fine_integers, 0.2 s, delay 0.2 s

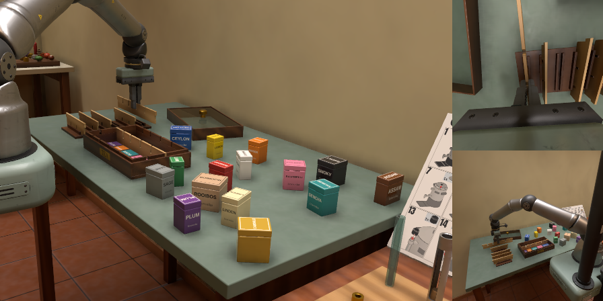R 550 456 69, 0 0 -100, -100 -3 0, 4. Base. Camera -101 -936 411, 56 77 -31, 81 -58 4
54976,45580,6891,-22518,21899,-24,389,0,0,0

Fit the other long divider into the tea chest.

51945,40590,10733,-22528,21914,-23,0,0,-12,2
